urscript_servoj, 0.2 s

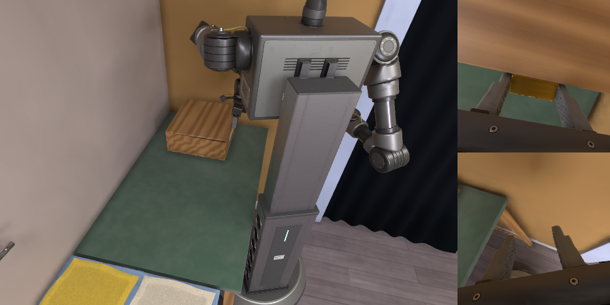R joints -33 14 -3 133 -13 -54 16, 341 -249 188, 68 13 -72, 20 -98 2, 50. L joints 80 5 -128 97 -59 -17 -108, 421 115 135, 4 10 -99, 94 -35 0, 60. Torso joints 942. Base. Camera -757 387 969, 74 -16 -65, -16 -99 6
servoj([-0.5696, 0.2431, -0.0494, 2.3276, -0.2309, -0.9437, 0.2802]) # right
rq_move(140) # right
servoj([1.3926, 0.0915, -2.2271, 1.6991, -1.0264, -0.2922, -1.8911]) # left
rq_move(116) # left
set_torso([0.942])
set_base([0.000, 0.000, 0.0000])

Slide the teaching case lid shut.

servoj([-0.5696, 0.2453, -0.0493, 2.3275, -0.2320, -0.9429, 0.2834]) # right
servoj([1.3738, 0.1009, -2.2250, 1.6769, -1.0044, -0.2936, -1.9232]) # left
rq_move(128) # left
